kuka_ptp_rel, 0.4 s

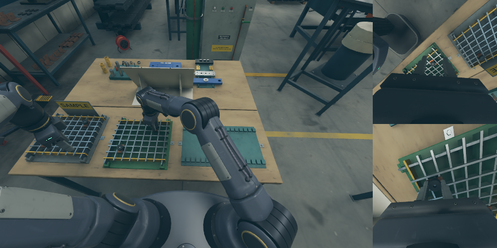R joints -39 79 2 45 -19 69 -28, 517 191 66, 1 0 -100, -97 23 -1, 30. L joints 62 -6 25 106 -14 68 -78, 290 444 258, 0 0 -100, 71 70 0, 41. Torso joints 522. Base. Camera 46 5 723, 60 2 -80, 3 -100 0

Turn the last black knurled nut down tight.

R: PTP_REL {A1 -2.83, A2 0.16, A3 -7.58, A4 -0.06, A5 8.07, A6 -0.74, A7 41.95}
R: GRIP(1.2)
